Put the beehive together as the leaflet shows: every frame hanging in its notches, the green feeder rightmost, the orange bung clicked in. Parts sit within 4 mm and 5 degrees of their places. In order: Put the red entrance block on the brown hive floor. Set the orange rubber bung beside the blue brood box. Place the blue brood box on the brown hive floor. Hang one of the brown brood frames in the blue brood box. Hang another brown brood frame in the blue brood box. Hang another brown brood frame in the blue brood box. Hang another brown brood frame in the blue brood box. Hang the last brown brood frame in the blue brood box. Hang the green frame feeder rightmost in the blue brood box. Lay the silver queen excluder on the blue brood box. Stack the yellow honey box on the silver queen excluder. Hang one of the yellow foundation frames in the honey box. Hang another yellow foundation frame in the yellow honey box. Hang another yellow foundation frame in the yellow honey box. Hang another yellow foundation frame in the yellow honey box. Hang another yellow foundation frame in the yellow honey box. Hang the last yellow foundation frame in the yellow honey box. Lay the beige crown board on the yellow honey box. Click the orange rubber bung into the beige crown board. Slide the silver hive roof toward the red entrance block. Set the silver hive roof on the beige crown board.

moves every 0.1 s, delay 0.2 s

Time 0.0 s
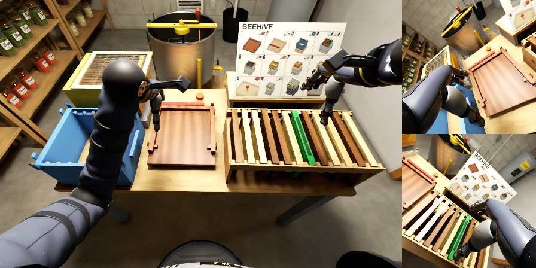C554 R571582337500600500497500600096t515488623i521606624m504606625r487607622l472604602e623503257 L470602348500600500503500400096t515512623i521394624m504394625r487393622l472396602e435614286

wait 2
Ri501500500r500489501l500498501
Ri502500500m501500500r500458494l502476507
Rm502500500r502436467l506446496
Rr503448447l507438468
Ri501500500r502475456l504461454
Rl502488462
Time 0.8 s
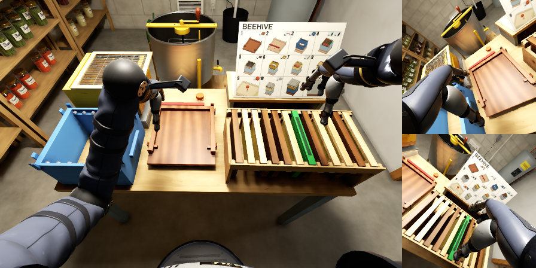C554 R571582337500600500497500600096t515488623i523605624m505606625r488564614l474578609e623503257 L470602348500600500503500400096t515512623i521394624m504394625r487393622l472396602e435614286

Rl500500484
Rr500501495l501500495
B500500504
B500500514
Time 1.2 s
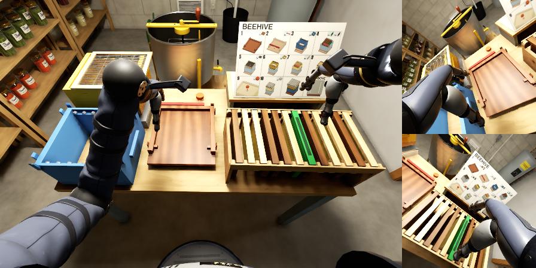C554 R571582337500600500497500600096t515488623i524605624m506606625r490539571l479539562e623503257 L470602348500600500503500400096t515512623i521394624m504394625r487393622l472396602e435614286

Rl500501499 B500500529
R498500501 L498500500 B500500543
B500500554
B500500562
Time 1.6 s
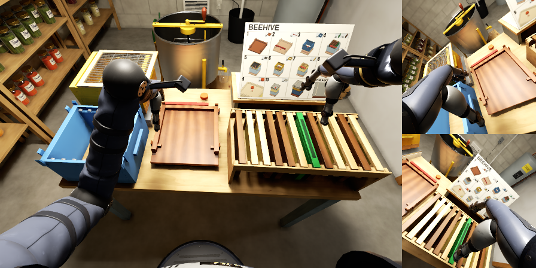C554 R571582337500600500497500600096t515488623i524605624m506606625r490540566l479539560e623503257 L470602348500600500503500400096t515512623i521394624m504394625r487393622l472396602e434614286

R499499500 B500500569
L499500499e496499501 B500500572
R499500500 Le496499501 B500500573
B500500571
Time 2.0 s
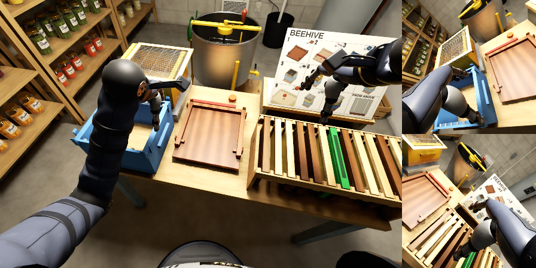C554 R571582337500600500497500600096t515488623i524605624m506606625r490540566l479539560e623503257 L469602348500600500503500400096t515512623i521394624m504394625r487393622l472396602e435614286

B500500566
B500500558
B500500547
R501500499 B500500535
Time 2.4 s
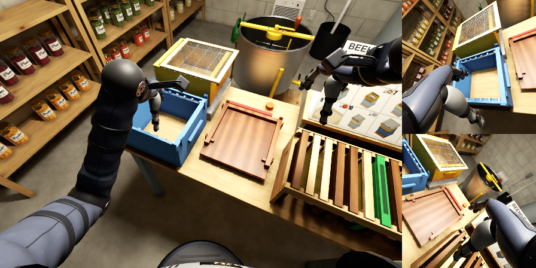C554 R571581337500600500497500600096t515488623i524605624m506606625r490540566l479539560e623502257 L469602348500600500503500400096t515512623i521394624m504394625r487393622l472396602e434614286

R502500499 L502500500 B500500522
B501500509
R502500499 L502499500 B510500500
R501500499 B524500498
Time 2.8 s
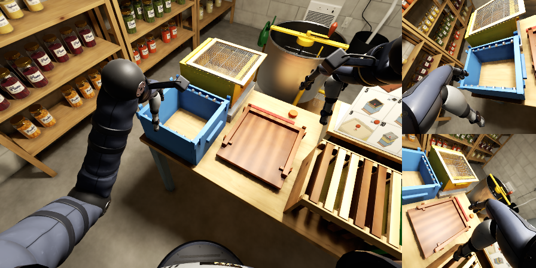C554 R571581337500600500497500600096t515488623i524605624m506606625r490540566l479539560e623503257 L469602348500600500503500400096t515512623i521394624m504394625r487393622l472396602e434614286

B538500499
B549500500
B555500500
B556500500
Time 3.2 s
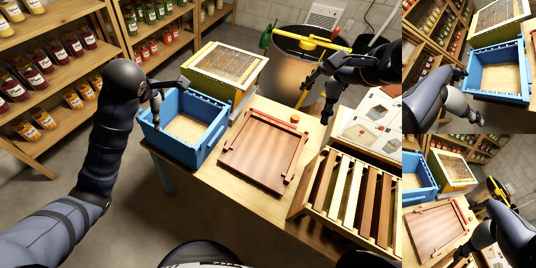C553 R571581337500600500497500600096t515488623i524605624m506606625r490540566l479539560e623503259 L470601348500600501503501400096t515512623i521394624m504394625r487393622l472396602e434614288

B551500500
B541500500
B528500500
B513500499
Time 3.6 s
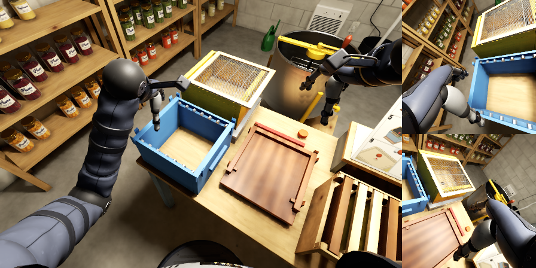C554 R571582336500600499497501600096t515488623i524605624m506606625r490540566l479539560e623503256 L470602347500600500503500400096t515512623i521394624m504394625r487393622l472396602e434614286

B502500490
B499500474
R502498496 B499500457
L503501501 B500500449
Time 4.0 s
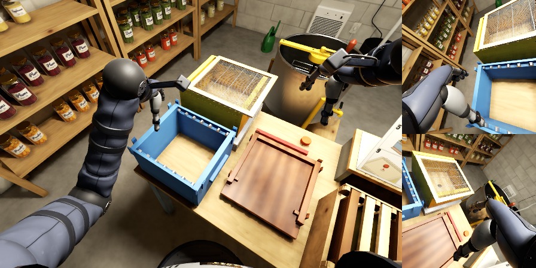C554 R571582336500600499497501600096t515488623i524605624m506606625r490540566l479539560e624503256 L470602347500600500503500400096t515512623i521394624m504394625r487393622l472396602e434614286

B500500453
L500500501 B500500468
B500500487
R497499500 L496500499
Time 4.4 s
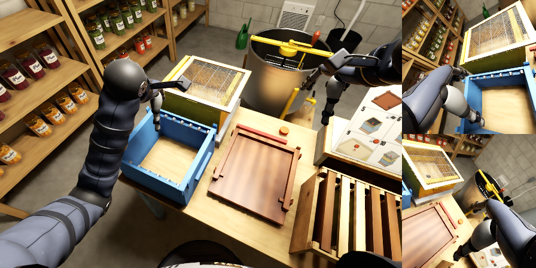C554 R571582336500600500497500600096t515488623i524605624m506606625r490540566l479539560e623503256 L470602348500600500503500400096t515512623i521394624m504394625r487393622l472396602e434614286

L497501500
hold
hold
hold
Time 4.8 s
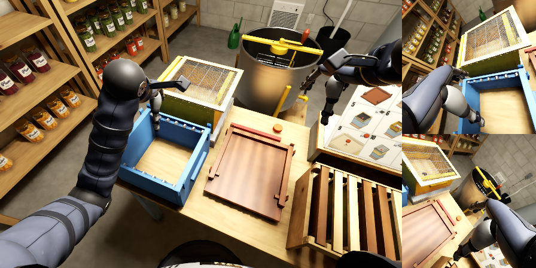C554 R571581337500600500497500600096t515488623i524605624m506606625r490540566l479539560e624503257 L470602348500600500503500400096t515512623i521394624m504394625r487393622l472396602e434614287

hold
hold
R499500500
hold
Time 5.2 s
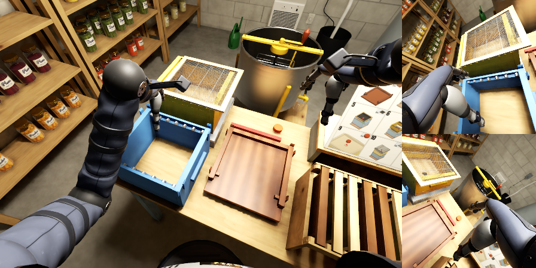C554 R571581337500600500497500600096t515488623i524605624m506606625r490540566l479539560e623503257 L470602348500600500503500400096t515512623i521394624m504394625r487393622l472396602e434614287

R501500500
R502499500500501500500
R506498502501502501500
R511497503501504501500
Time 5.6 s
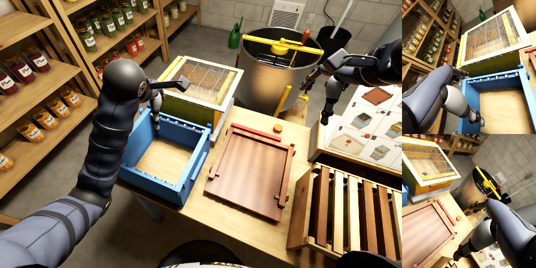C554 R571581337500600500497500600096t515488623i524605624m506606625r490540566l479539560e623503257 L470602348500600500503500400096t515512623i521394624m504394625r487393622l472396602e434614287

R517497504502506502500
R523496505502508503500
R528496506502510503500
R532498506503511504500
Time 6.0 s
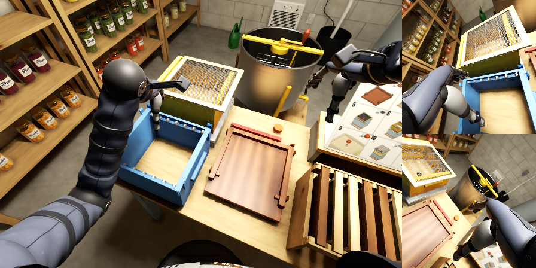C554 R576580338498600501503499600096t515488623i524605624m506606625r490540566l479539560e626505254 L470602348500600500503500400096t515512623i521394624m504394625r487393622l472396602e434614287

R534500506503512505500
R535503505502513505500e513525486
R535507504501514506500e514531487
R533511504501513508500e513534489
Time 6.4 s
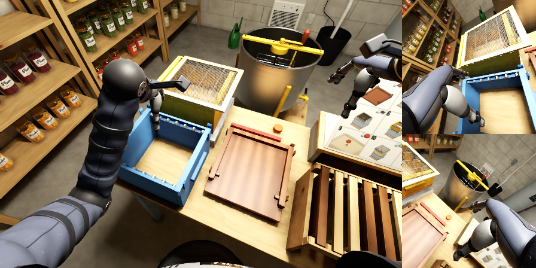C554 R589580341492599506519495598096t515488623i524605624m506606625r490540566l479539560e631513247 L470602348500600500503500400096t515512623i521394624m504394625r487393622l472396602e434614287

R530516505500512508500e512536492
R524521506499512508500e511539497
R517525507498510509500e508542504
R510527510497508508500e506542509
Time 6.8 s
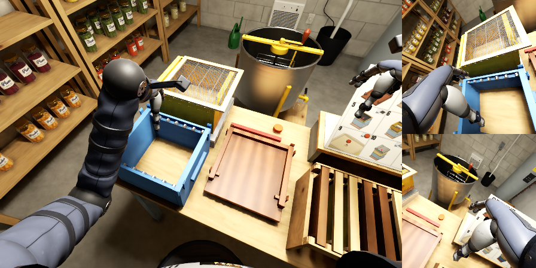C554 R603584343482598510538498592096t515488623i524605624m506606625r490540566l479539560e636527242 L470602348500600500503500400096t515512623i521394624m504394625r487393622l472396602e434614287

R502530513496506508500e504540516
R493530516496504507500e500538522
R485529519495502505500e497535527 Le500499500
R479526521495500504500e494530532
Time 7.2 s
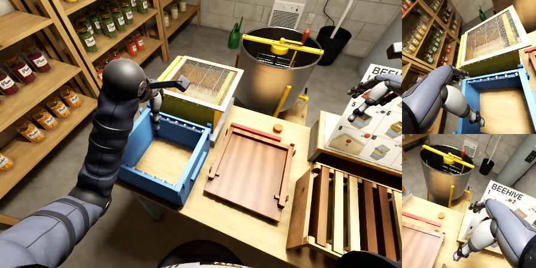C554 R607596347470595508549508587096t515488623i524605624m506606625r490540566l479539560e639545246 L470602348500600500503500400096t515512623i521394624m504394625r487393622l472396602e434614287

R473522525495498502500e491523538
R470519524495497500500e488518540
R469513524496496498500e486512540
R469509524497496496500e485507538
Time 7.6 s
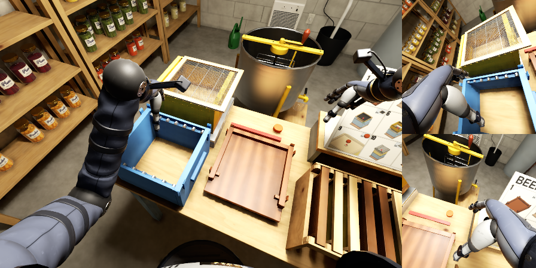C554 R599608356464593501549518586096t515488623i524605624m506606625r490540566l479539560e637558260 L470602348500600500503500400096t515512623i521394624m504394625r487393622l472396602e434614287

R471503523498495494500e483499539
R473499521498495493500e483494536
R476496521499496492500e482491534
R479494519499496491500e482488531
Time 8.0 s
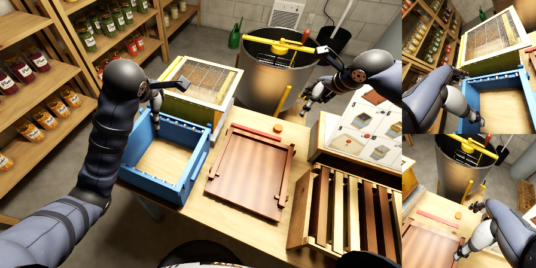C554 R586612366469595494544520588096t515488623i524605624m506606625r490540566l479539560e630561277 L470602348500600500503500400096t515512623i521394624m504394625r487393622l472396602e434614287

R483491517500496491500e483486527
R487490515501497491500e485486522
R490490513501498491500e486485519
R492490511501499493500e488487515
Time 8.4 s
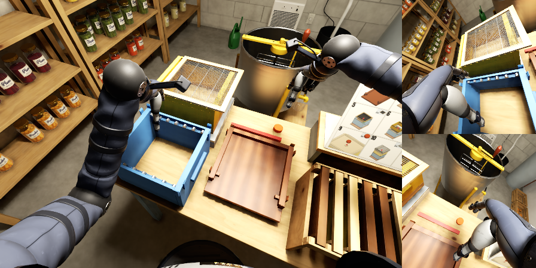C554 R577610375482598490540516590096t515488623i524605624m506606625r490540566l479539560e623556290 L470602348500600500503500400096t515512623i521394624m504394625r487393622l472396602e434614286

R494491509501499494500e490490512
R496493506501499495500e493491508
R498495504
R499497502500500499500
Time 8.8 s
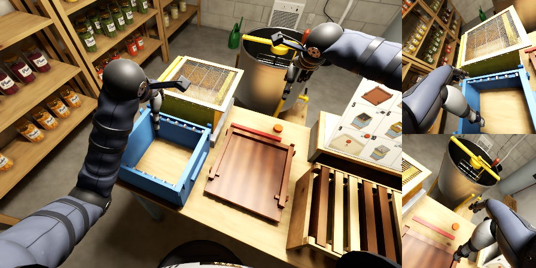C554 R574605380494599491540510591096t515488623i524605624m506606625r490540566l479539560e617550297 L470602348500600500503500400096t515512623i521394624m504394625r487393622l472396602e434614287

hold
hold
R500505499
R500512499t500504501i500493501m500496500
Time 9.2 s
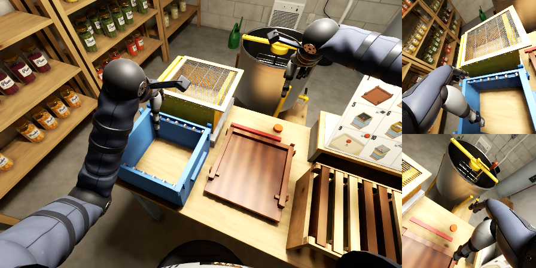C554 R573604381496600492540509591096t515488623i524605624m506606625r490540566l479539560e616549298 L470602348500600500503500400096t515512623i521394624m504394625r487393622l472396602e434614287

R500521500t500512501i500485501m500488500
R500529501t500511501i500486501m500488500
R500540500t500513500i500489500m500488500
R500548500501500500500t500512500i500489500m500488500e496517502
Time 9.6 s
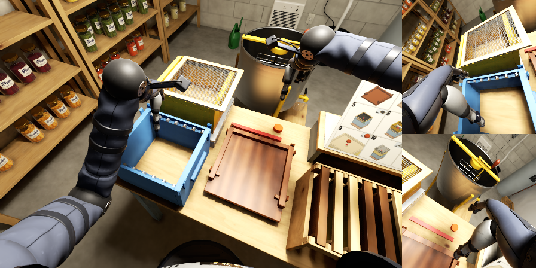C554 R573609381496600492540509591092t515492624i524598626m506602625r490540566l479539560e616551299 L470602348500600500503500400096t515512623i521394624m504394625r487393622l472396602e434614287

R500553500t500513500i500489500m500488500e494519503
R500554500t500513500i500489500m500488500e492521504
R500555500t500511500i500488500m500488500
R500555500t500510500i500489500m501488500
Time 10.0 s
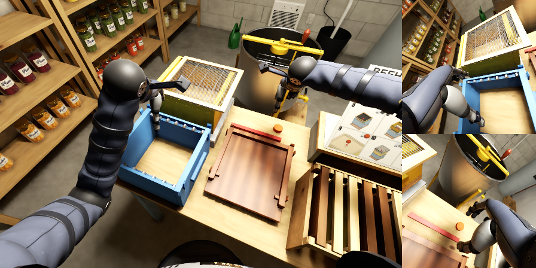C554 R573629381496600492540509591061t515508624i524582626m506585625r490540566l479539560e614559300 L470602348500600500503500400096t515512623i521394624m504394625r487393622l472396602e434614287

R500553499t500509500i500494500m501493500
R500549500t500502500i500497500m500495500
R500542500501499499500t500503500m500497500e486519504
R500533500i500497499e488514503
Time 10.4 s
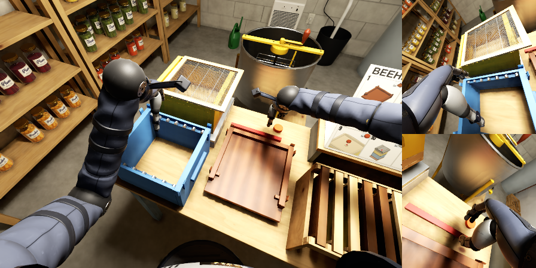C554 R574653381496600492540509591034t515521624i524570626m507572625r490540566l479539560e609570301 L470602348500600500503500400096t515512623i521394624m504394625r487393622l472396602e434614287

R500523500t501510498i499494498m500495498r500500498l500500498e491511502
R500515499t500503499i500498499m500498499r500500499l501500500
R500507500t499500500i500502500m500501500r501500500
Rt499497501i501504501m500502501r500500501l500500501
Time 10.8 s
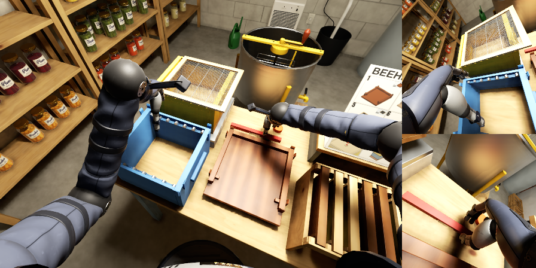C554 R574669381497600492539508592027t515525624i523566625m506568625r490540566l478539559e603577303 L470602348500600500503500400096t515512623i521394624m504394625r487393622l472396602e434614287

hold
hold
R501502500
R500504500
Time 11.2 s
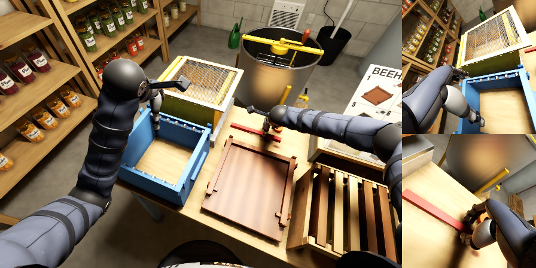C554 R574670381497600493539508592028t515525624i524568625m506568625r490540566l478539559e602578303 L470602348500600500503500400096t515512623i521394624m504394625r487393622l472396602e434614287

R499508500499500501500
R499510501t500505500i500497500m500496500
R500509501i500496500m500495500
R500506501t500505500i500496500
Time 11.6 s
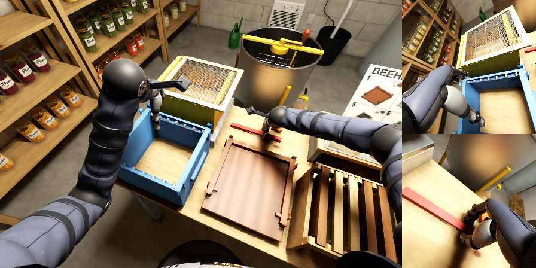C554 R574673381496600492539509592028t515525624i524568625m506568625r490540566l478539559e601580303 L470602348500600500503500400096t515512623i521394624m504394625r487393622l472396602e434614287

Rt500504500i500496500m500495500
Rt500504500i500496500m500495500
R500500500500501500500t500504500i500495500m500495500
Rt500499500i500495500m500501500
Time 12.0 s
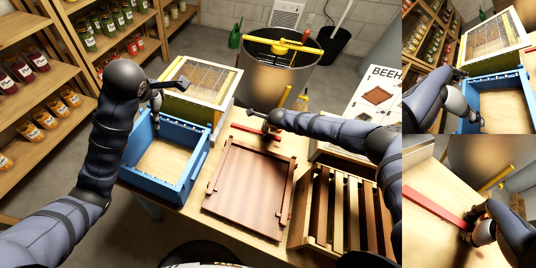C554 R574675381496600492539509592017t515531624i524563625m506563625r490540566l478539559e600581303 L470602348500600500503500400096t515512623i521394624m504394625r487393622l472396602e434614287

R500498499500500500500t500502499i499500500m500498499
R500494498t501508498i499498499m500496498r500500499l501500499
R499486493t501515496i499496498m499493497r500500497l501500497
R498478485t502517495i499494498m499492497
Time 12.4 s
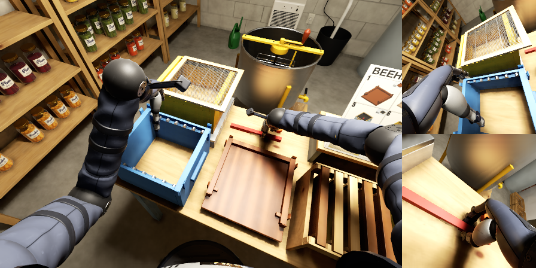C554 R574675381496600492540509591016t515530625i524561626m507562625r490540566l478539559e600581303 L470602348500600500503500400096t515512623i521394624m504394625r487393622l472396602e434614287

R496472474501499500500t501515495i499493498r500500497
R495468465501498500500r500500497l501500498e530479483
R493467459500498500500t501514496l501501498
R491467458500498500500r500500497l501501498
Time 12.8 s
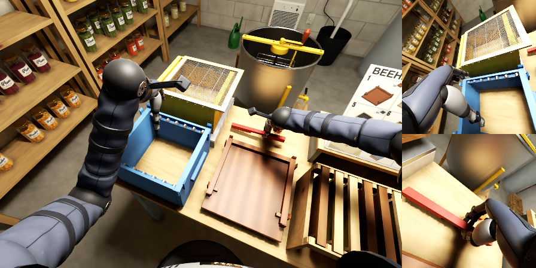C554 R572665373497600493539508592013t515533624i524562625m506561625r490540563l479539557e608576299 L470602348500600500503500400096t515512623i521394624m504394625r487393622l472396602e434614287

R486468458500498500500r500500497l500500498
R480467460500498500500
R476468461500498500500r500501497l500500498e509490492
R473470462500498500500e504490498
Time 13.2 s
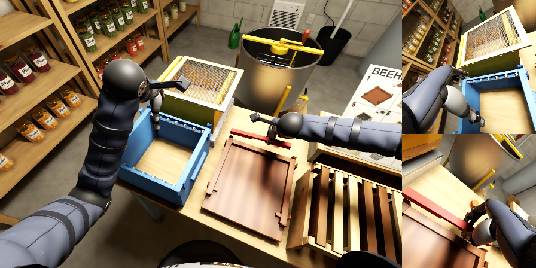C554 R567650355497600494536506593013t515533624i524561625m506561625r490540559l479540554e619569291 L470602348500600500503500400096t515512623i521394624m504394625r487393622l472396602e434614287

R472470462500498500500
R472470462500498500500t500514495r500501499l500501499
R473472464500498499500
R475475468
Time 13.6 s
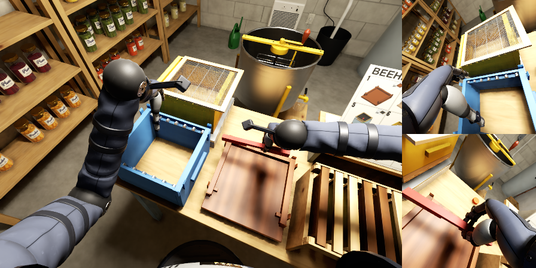C554 R556637338497600496534505594013t515533624i524561625m506561625r490541557l479540552e622565288 L470602348500600500503500400096t515512623i521394624m504394625r487393622l472396602e434614287

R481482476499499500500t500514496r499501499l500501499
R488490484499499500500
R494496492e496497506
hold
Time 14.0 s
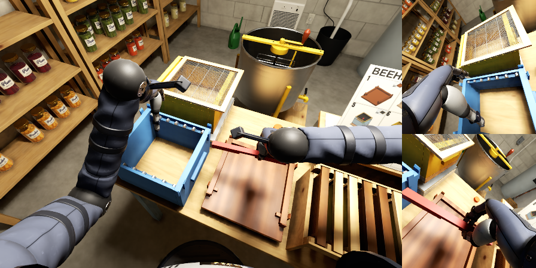C554 R547627326498600496532504595013t515533624i524561625m506561625r490542556l478541551e620565292 L470602348500600500503500400096t515512623i521394624m504394625r487393622l472396602e434614287

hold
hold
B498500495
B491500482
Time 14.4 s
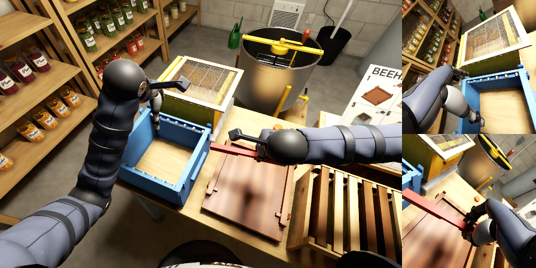C554 R546626325498600496532505595013t515533624i524561625m506561625r490542556l478542551e619564293 L470602348500600500503500400096t515512623i521394624m504394625r487393622l472396602e434614287

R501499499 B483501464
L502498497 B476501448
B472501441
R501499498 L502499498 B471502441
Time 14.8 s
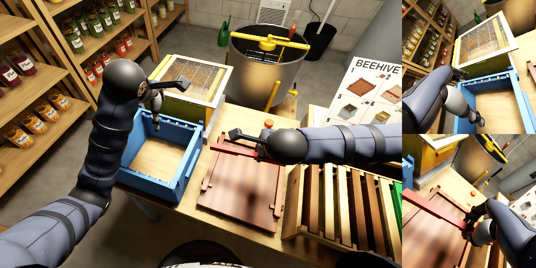C554 R547626324499600495532505595013t515533624i524561625m506561625r490542556l478542551e618564296 L470602347500600500503500400096t515512623i521394624m504394625r487393622l472396602e433614285

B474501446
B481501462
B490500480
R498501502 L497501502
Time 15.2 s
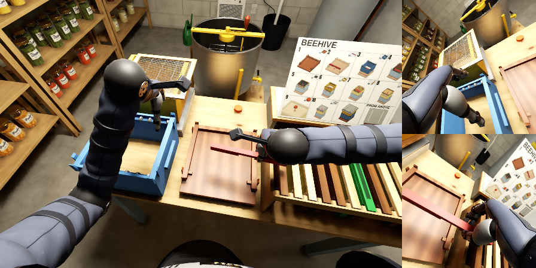C554 R546626325498600496531505595013t515533624i524561625m506561625r490542556l478542551e617564296 L470602348500600500503500400096t515512623i521394624m504394625r487393622l472396602e433614287

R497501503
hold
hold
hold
